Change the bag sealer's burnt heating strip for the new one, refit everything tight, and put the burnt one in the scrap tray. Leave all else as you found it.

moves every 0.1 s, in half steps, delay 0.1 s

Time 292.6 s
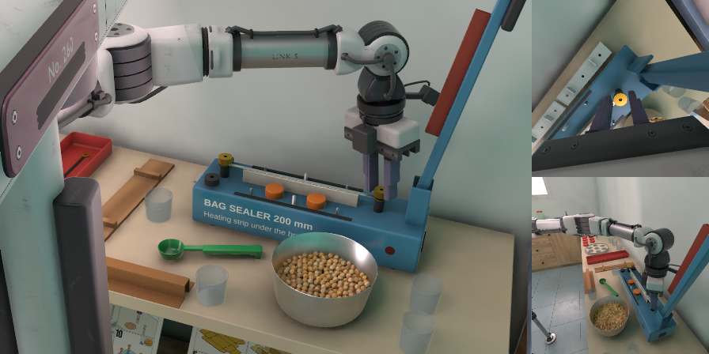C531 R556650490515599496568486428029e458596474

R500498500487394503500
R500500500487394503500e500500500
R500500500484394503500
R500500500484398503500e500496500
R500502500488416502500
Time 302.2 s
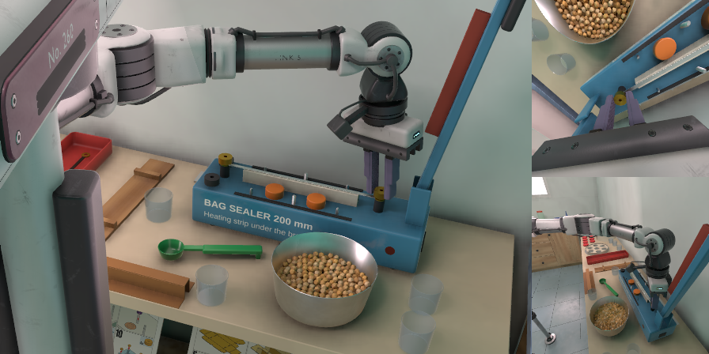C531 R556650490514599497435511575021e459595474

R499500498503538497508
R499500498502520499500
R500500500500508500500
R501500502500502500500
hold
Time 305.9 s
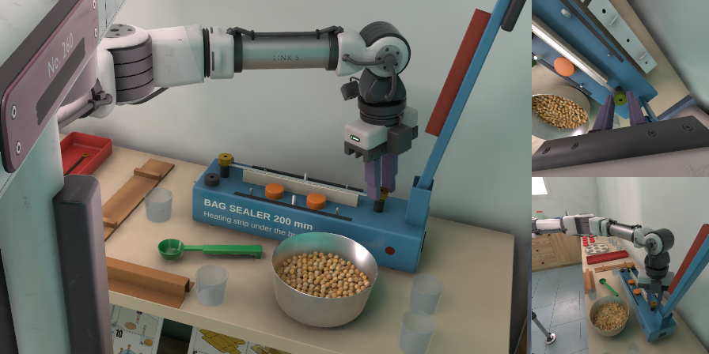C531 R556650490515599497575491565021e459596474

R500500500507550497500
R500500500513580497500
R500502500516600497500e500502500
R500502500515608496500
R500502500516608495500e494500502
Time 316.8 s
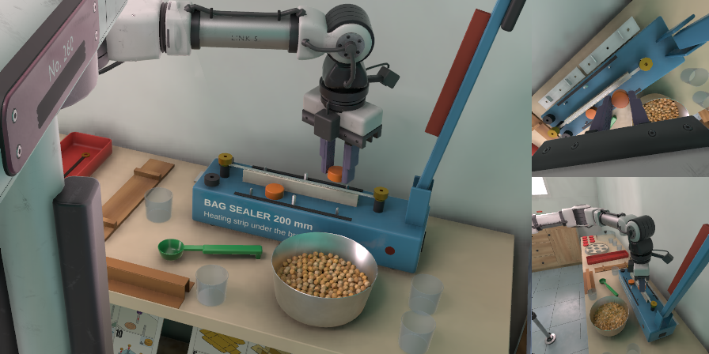C531 R541643491509599507562500421029e447588477

R549486497499590498500
R547488498499588496500
R544492497501584494500
R534506498502568496500e534508491
R524516498502548496500e521506494
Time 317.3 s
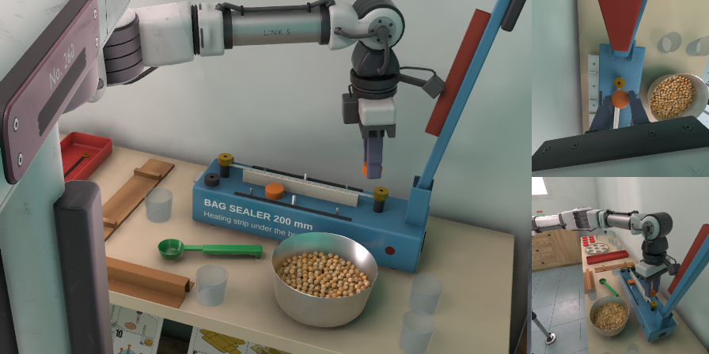C531 R553640491513599497486499401029e457590474

R514522499502526496500
R506522501502510499500
R500514500
hold
hold
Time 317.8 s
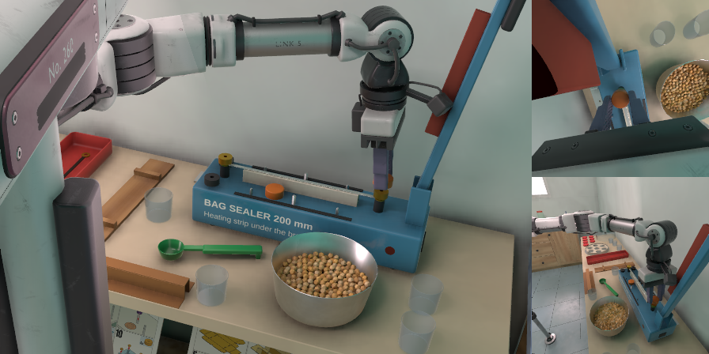C531 R556645490514599496469501405029e459592474

R500500500
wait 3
R500508500499500498500e500500503
R502516499e498502501
R500520500
R500518500
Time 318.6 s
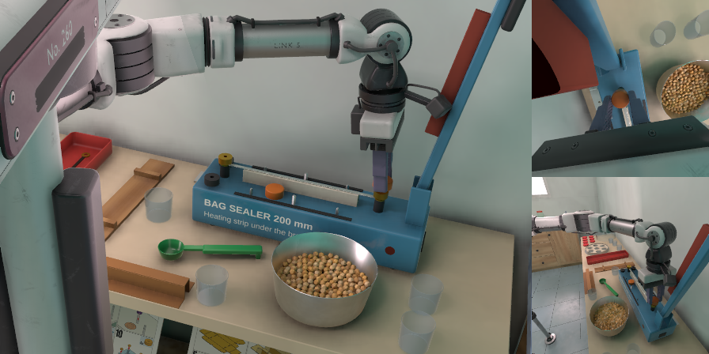C531 R556646490515599495469500405029e459592474

R500508500
hold
hold
R498504501
R498502504
hold
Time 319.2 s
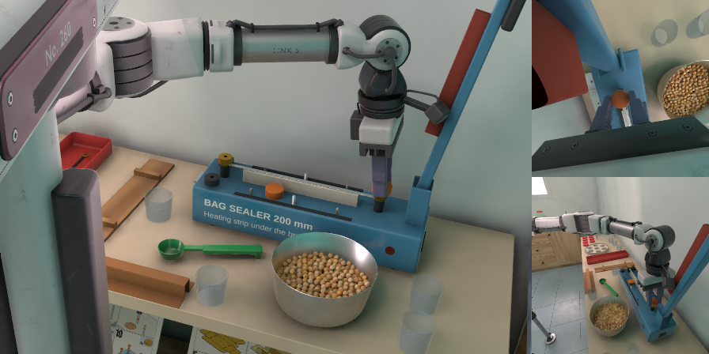C531 R556648490515599496469500405029e458593474

R498502504
R498502501
R500504500
R502504499
hold
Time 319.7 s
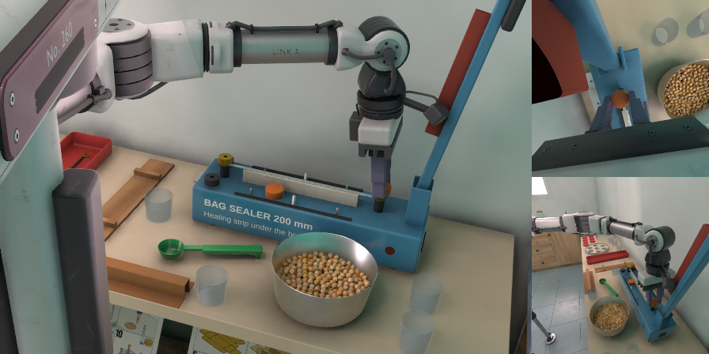C531 R556649490515599495469500405029e458594474

hold
hold
R500506500
R500512500
R500518500
R500524500
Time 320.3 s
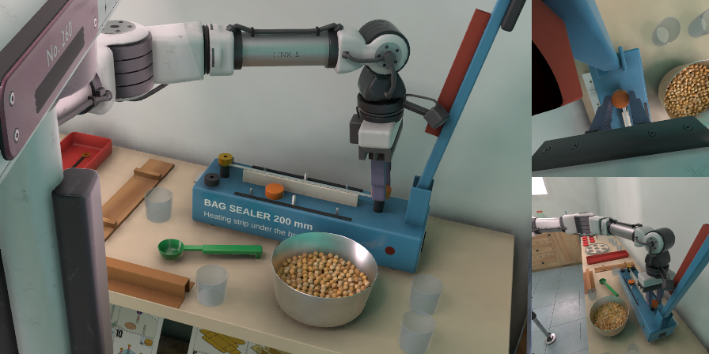C531 R556650490515599496469500405029e458595474

R500530500
R500536500
hold
hold
hold
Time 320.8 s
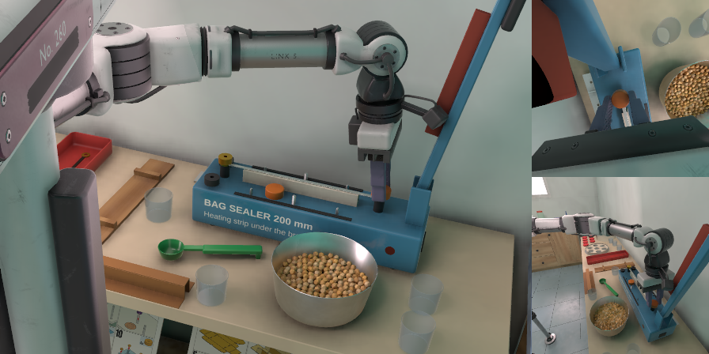C531 R556650490516599496469501405029e458595474

R500526500
R500516500
R500506500
R500498500
R500496500
hold
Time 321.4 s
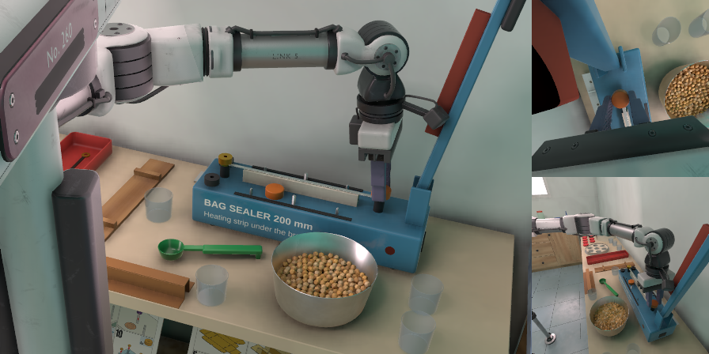C531 R556650490515599496469500405029e458595474

hold
R500496500498500501511
hold
hold
hold
hold
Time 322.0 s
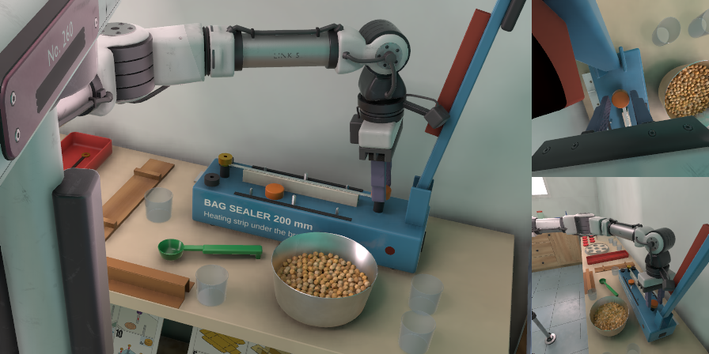C531 R556649491515599495469500405040e459595474

hold
hold
hold
R490498500500490500500e491492505
R477496503498476504500e479490506
R455492508495452507500e463488512
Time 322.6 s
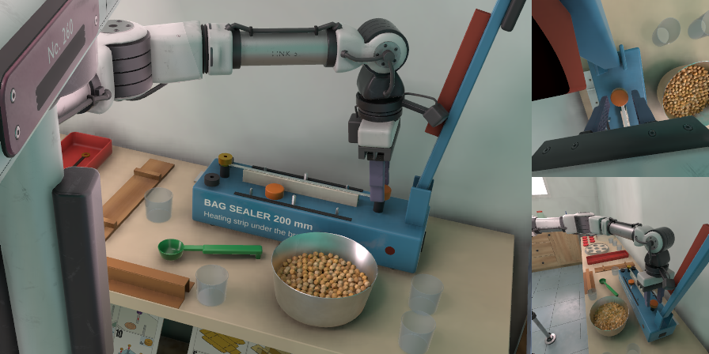C531 R554649491514599496475499403040e458594474

R438488509493432508500e449490516
R423484513495416509500e433488516
R415484515493406511500
R412482515495402509500e429478511
R412484512496402511500e428476507
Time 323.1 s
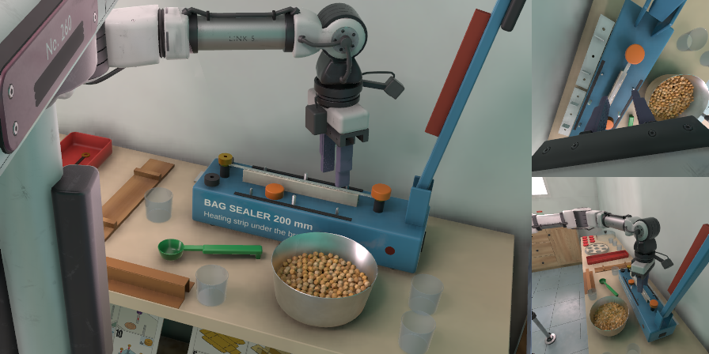C531 R533645494508600498554494416040e439590479

R418484513498408510500e436478503
R428490512498418507500e444484501
R446506510499440506500
R465522505501462504500
R483530501500480503500
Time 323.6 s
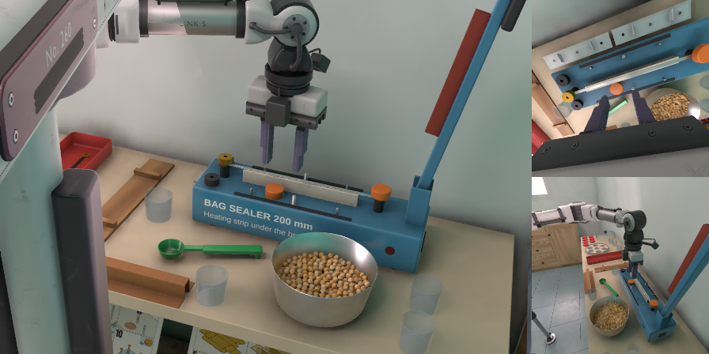C531 R516645497502600501594498466040e425587479

R496530501
R500518500
R500506500
hold
hold
hold
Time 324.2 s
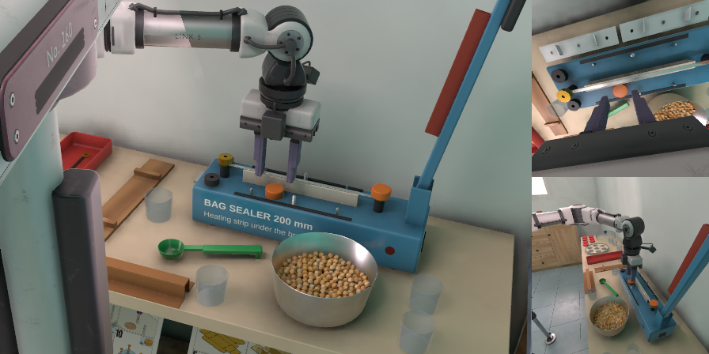C531 R515649497502600500595498469040e425590479

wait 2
R501508502
R501516502
R501526502
R501532504
R500528503
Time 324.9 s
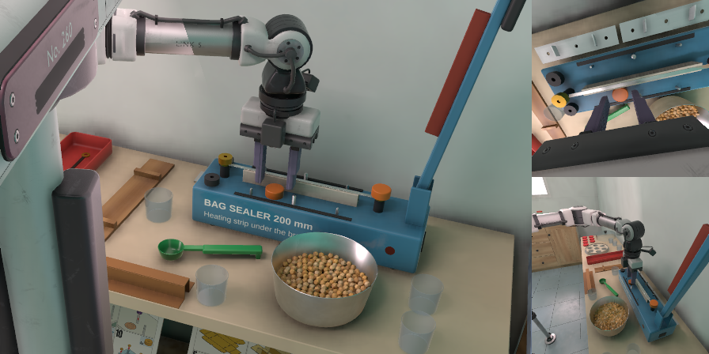C531 R515653498502600500595498469040e425591479

R500520500e500502500
hold
R502502499
hold
R500500500500500500460
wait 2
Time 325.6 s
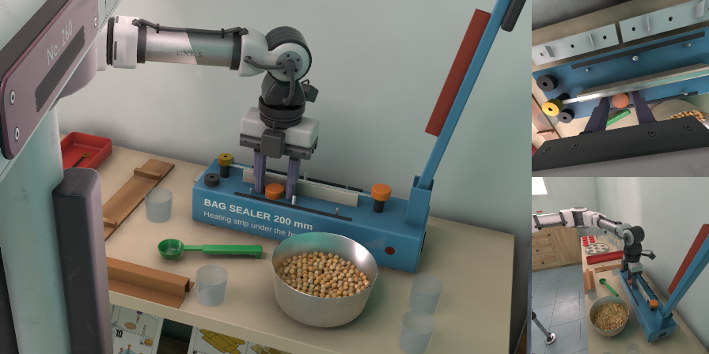C531 R515657498502600500595498469040e426593479

hold
hold
hold
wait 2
R500490500
R500478500
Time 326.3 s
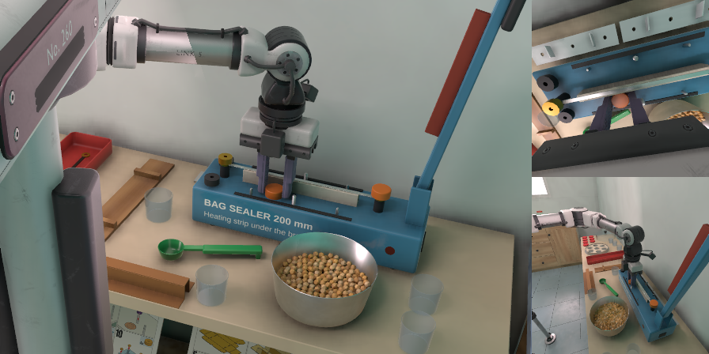C531 R515656498502600500595498469029e426593479

R500466500
R498460501
R494458505
R483458511
R462466523e469478497
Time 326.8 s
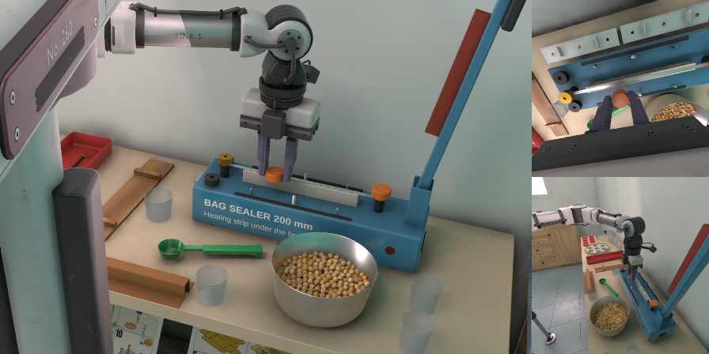C531 R515647499502600500595498469029e424588479

R442472534e455480495
R432478540e445486493
R432482540
R446496531
R464512522
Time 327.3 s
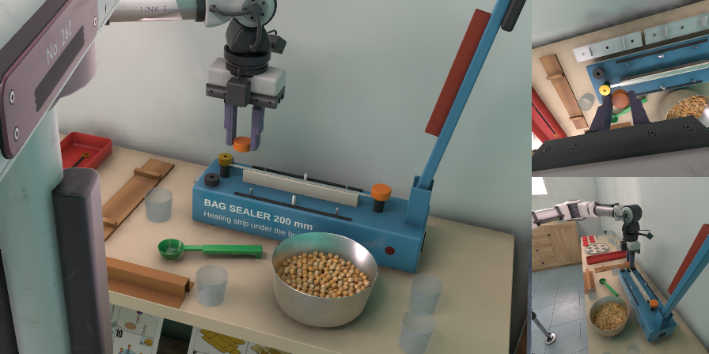C531 R500640507502600500595498469029e413585478

R482522512
R494526505
R500518500
hold
hold
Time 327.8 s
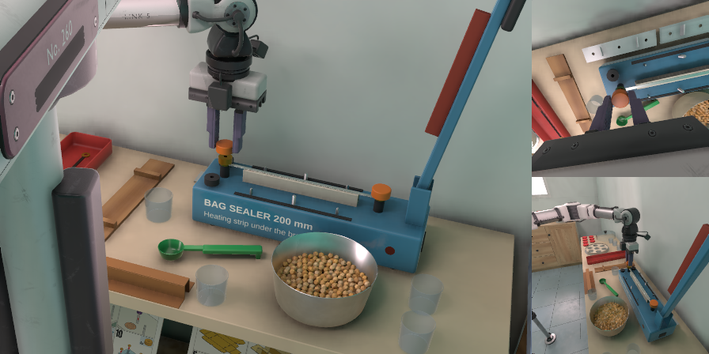C531 R495645510502600500595498469029e409588477

R500498500
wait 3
R500508500
R501516502
R501518502
R500516500
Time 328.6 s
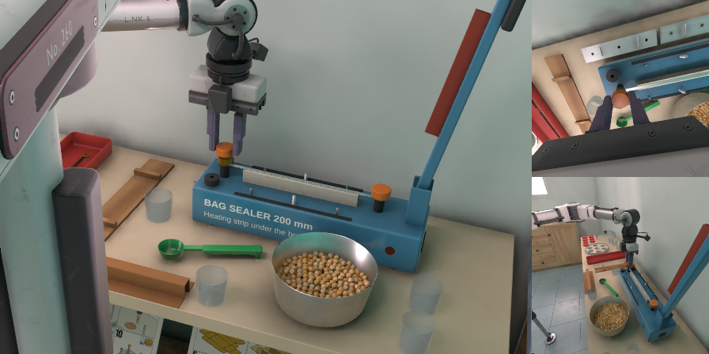C531 R495647510502600500595498469029e410589477

hold
hold
hold
R500508500
R500514500
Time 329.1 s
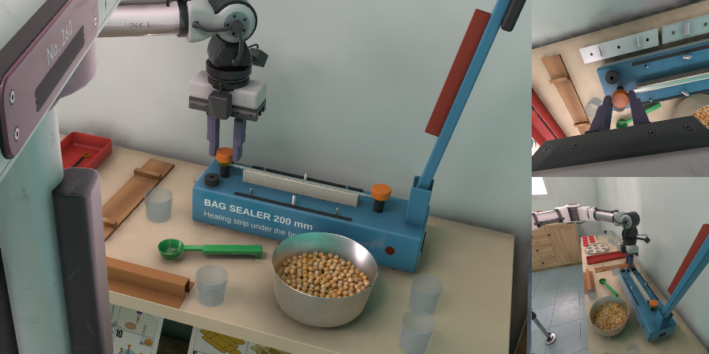C531 R495649510502600500595498469029e410590477

R500518500e500502500
R500522500
R500530500
R500534500
R500534500
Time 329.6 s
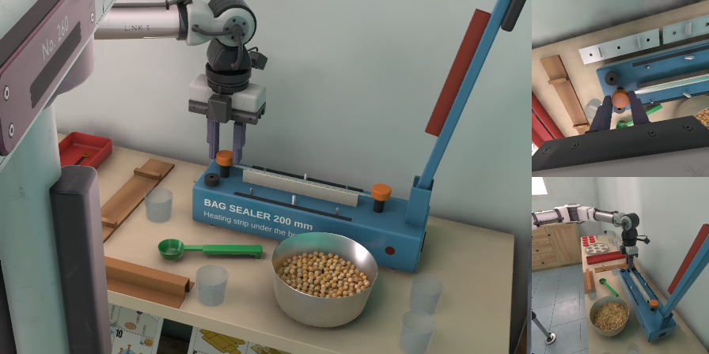C531 R495650510502600501595498469029e410590477

hold
hold
hold
R500522500
R500514500
R500506500
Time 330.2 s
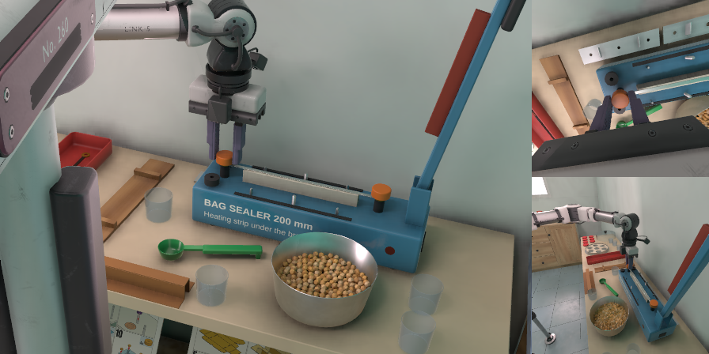C531 R495650510502600501595498469029e410591477

R500498500
R500496500
hold
hold
R500496500500500500511
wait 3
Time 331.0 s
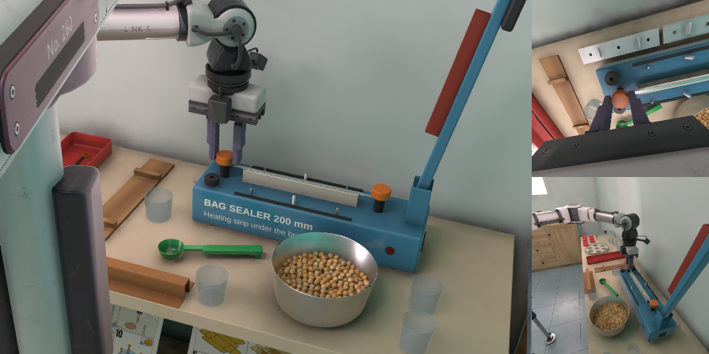C531 R495650510502600500595498469029e409591477

hold
hold
hold
hold
hold
R499488498
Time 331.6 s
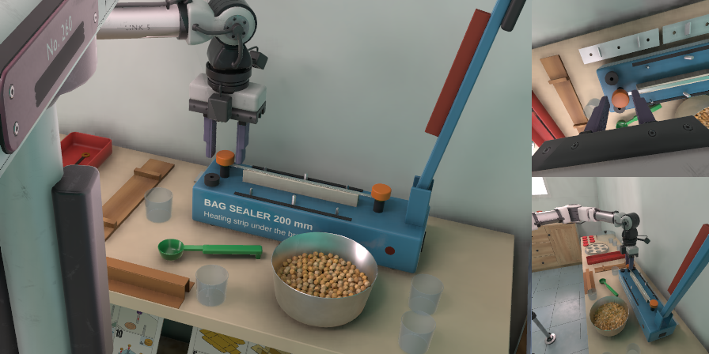C531 R495649510502600501595498469040e409590477

R496474495500504500492
R486468486500514500500
R474472475500526500500e470478491
R456486458498544501500
R439500441498560501500
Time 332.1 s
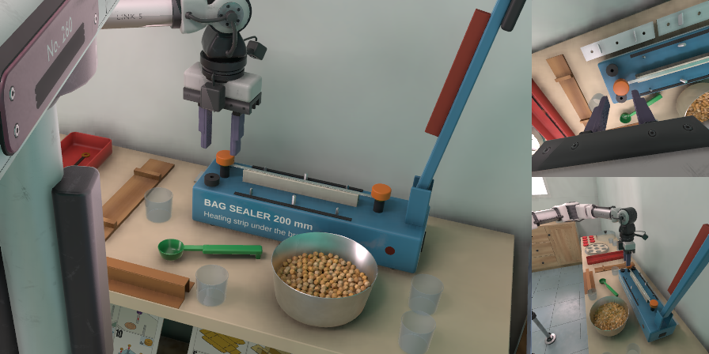C531 R491643506502600501589499455032e402586475

R424508428500574500500
R415514417497584500500e405508459
R411514413497588500500
R411514413498588501500
R413514416498586501500e408514438
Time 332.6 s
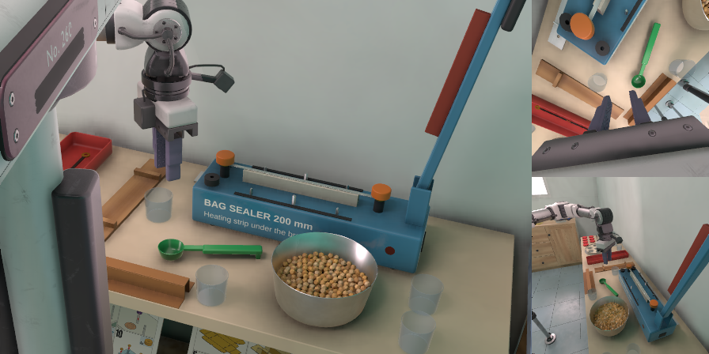C531 R469646485502600500535500406032e377590463

R417514420497582500500e417510433
R433520433499568498500e432514439
R450528451500550500500
R468540470498532501500
R482550484498516501500
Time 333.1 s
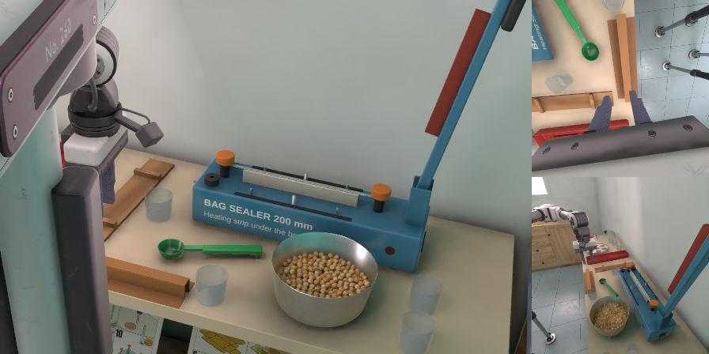C531 R451651468502600501474501403032e360594449

R492546493498506501500
R499534498
R500518500500500500500
hold
R500500500
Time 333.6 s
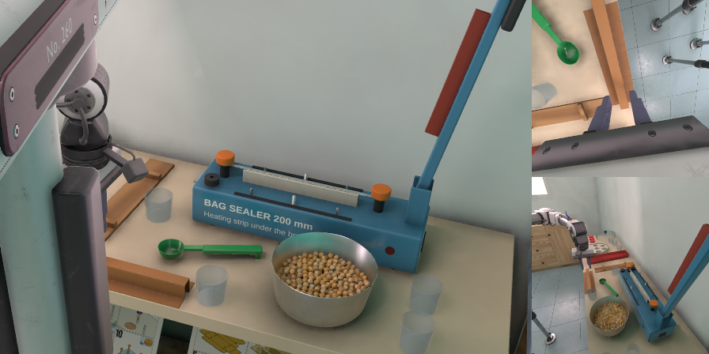C531 R449660467501600500469500405032e360598448

hold
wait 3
R512504496
R526510491
R544518488
R553526486503500500500e542512543
